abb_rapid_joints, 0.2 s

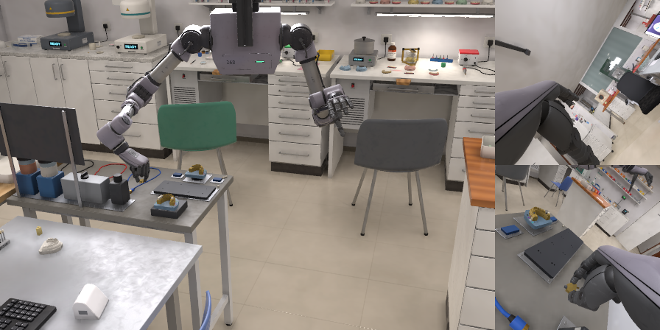R joints -5 47 95 84 -82 -82, 359 -420 81, 0 1 -100, 13 99 1, 4, tips 14 32 125, 21 58 126, 5 44 65, -12 41 58, -27 38 52. L joints 0 18 125 0 -35 0, 559 337 376, 80 19 -57, -60 25 -76, 96, tips 15 12 123, 26 -105 124, 5 -106 125, -16 -106 122, -40 -102 103. Torso joints 719. Base. Camera 2202 135 958, -91 -6 -40, -6 100 -3
T_ROB_R: MoveAbsJ [-5.1,47.2,95.4,84.0,-82.1,-81.9], vmax, fine, tool0;
T_ROB_R: g_MoveTo 3.9;
T_ROB_R: Set_thumb [14.1,32.2,124.9];
T_ROB_R: Set_index [21.4,58.5,126.0];
T_ROB_R: Set_middle [5.0,43.9,64.7];
T_ROB_R: Set_ring [-11.6,41.4,57.8];
T_ROB_R: Set_little [-27.4,38.5,52.4];
T_ROB_L: MoveAbsJ [0.0,17.9,125.1,0.1,-35.1,-0.4], vmax, fine, tool0;
T_ROB_L: g_MoveTo 96.0;
T_ROB_L: Set_thumb [15.0,12.0,123.1];
T_ROB_L: Set_index [25.9,-105.4,124.4];
T_ROB_L: Set_middle [5.0,-106.2,125.3];
T_ROB_L: Set_ring [-16.1,-106.3,121.7];
T_ROB_L: Set_little [-39.7,-102.0,103.2];
Set_torso [718.5];
Set_base [0.0,0.0,0.0];

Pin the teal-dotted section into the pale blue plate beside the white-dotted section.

T_ROB_R: MoveAbsJ [-5.5,48.5,96.5,85.3,-81.9,-81.0], vmax, fine, tool0;
T_ROB_R: g_MoveTo 0.0;
T_ROB_R: Set_thumb [15.6,42.0,122.3];
T_ROB_R: Set_index [20.4,50.8,123.5];
T_ROB_R: Set_middle [5.0,44.8,63.8];
T_ROB_R: Set_ring [-11.6,42.3,56.9];
T_ROB_R: Set_little [-27.3,39.4,52.5];
T_ROB_L: MoveAbsJ [0.0,17.9,125.1,0.0,-35.1,-0.4], vmax, fine, tool0;
